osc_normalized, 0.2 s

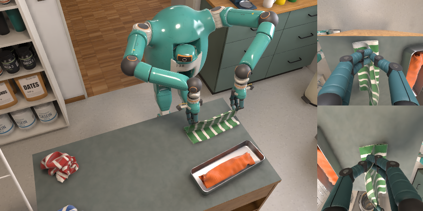R 520 -132 979, 12 0 -99, -99 2 -12, 0, tips 0 -3 145, 12 0 145, -12 6 148. L 506 129 966, 12 1 -99, 99 -1 12, 0, tips 0 6 145, 12 -3 146, -12 -4 146. Base. Camera 1281 -576 2101, -62 22 -76, 34 94 -1

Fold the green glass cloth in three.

[-0.101, 0.000, 0.031, 0.001, -0.020, 0.000, 0.99, 0.000, 0.000, 0.000, 0.000, 0.000, 0.000, 0.000, 0.000, 0.000, -0.100, 0.001, 0.030, -0.002, -0.025, 0.001, 1.00, 0.000, 0.000, 0.000, 0.000, 0.000, 0.000, 0.000, 0.000, 0.000, 0.000, 0.000, 0.000]
